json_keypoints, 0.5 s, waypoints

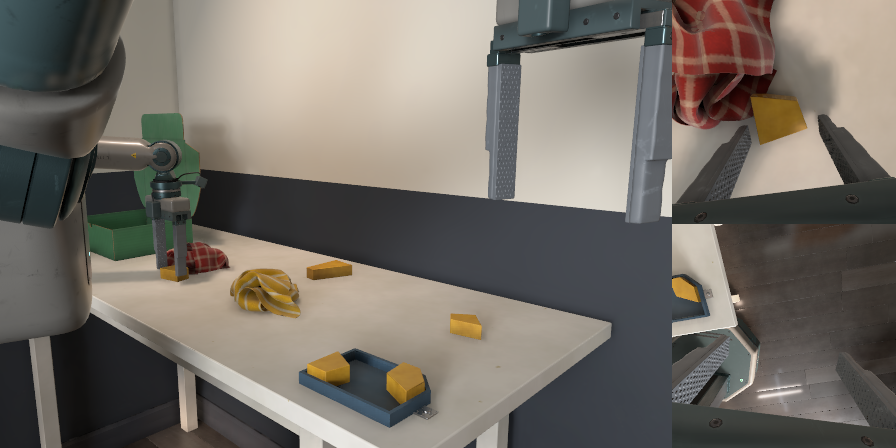R 469 -402 1105, 0 0 -100, 0 -100 0, 128. L 331 583 832, 0 0 -100, 29 -96 0, 81. Base. Camera 101 -718 1164, 45 88 -18, 89 -46 -1
{"right": {"points": [469.7, -402.5, 1224.5, 469.4, -328.5, 1104.6, 469.4, -476.5, 1104.5]}, "left": {"points": [330.8, 583.7, 951.8, 345.5, 535.1, 832.0, 315.9, 631.2, 831.6]}, "base": [0.0, 0.0, 0.000]}

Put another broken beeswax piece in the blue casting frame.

{"right": {"points": [469.7, -402.4, 1224.5, 469.5, -328.4, 1104.5, 469.5, -476.4, 1104.5]}, "left": {"points": [330.9, 583.5, 949.5, 341.8, 548.3, 829.7, 320.4, 617.7, 829.3]}, "base": [0.0, -0.1, 0.000]}
